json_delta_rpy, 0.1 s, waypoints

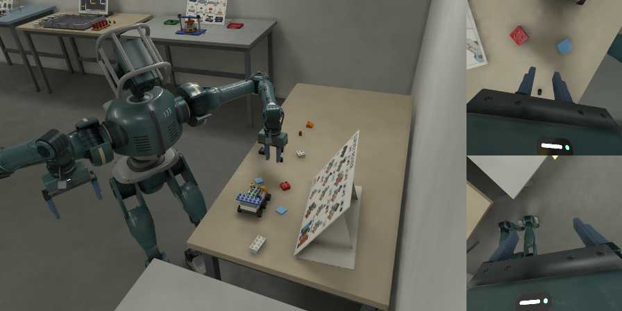R 369 -361 306, 0 0 -100, 0 -100 0, 110. L 347 387 102, 1 -1 -100, -89 -45 -1, 35. Base. Camera 1295 -411 996, -69 44 -58, 58 81 -7

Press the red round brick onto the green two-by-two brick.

{"right": {"position": {"x": 0.1, "y": -0.2, "z": -0.8}}, "left": {"position": {"x": -25.3, "y": 50.0, "z": -6.3}, "rotation": {"roll": 0.5, "pitch": 0.3, "yaw": -0.9}, "grip": 0.28}, "base": {"forward": -0.1, "left": -0.1, "turn_left": 0.0}}
